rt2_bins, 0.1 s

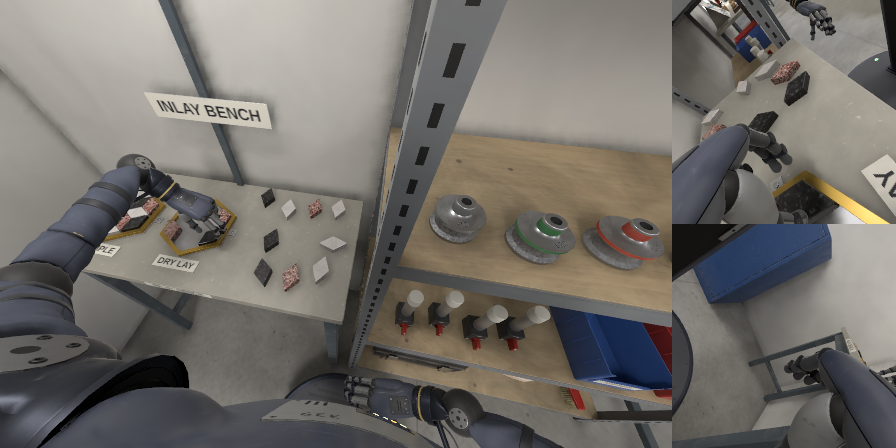R 189 -60 708, 34 34 -88, -38 90 20, 96, tips 15 -12 123, 21 106 124, 4 106 125, -13 107 122, -28 104 102. L 461 460 876, 0 -1 -100, 1 100 -1, 49, tips 15 -15 125, 24 -79 126, 6 -78 125, -10 -41 64, -22 -39 58. Base. Camera 124 15 1440, 61 12 -79, 20 -98 0

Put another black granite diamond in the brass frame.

0 128 128 128 128 128 128 0 128 128 128 128 128 128 128 128 128 128 128 128 128 128 128 123 115 131 128 129 126 123 128 128 128 128 128 128 128 128 128 128 129 129 128 128 128 128 128 128
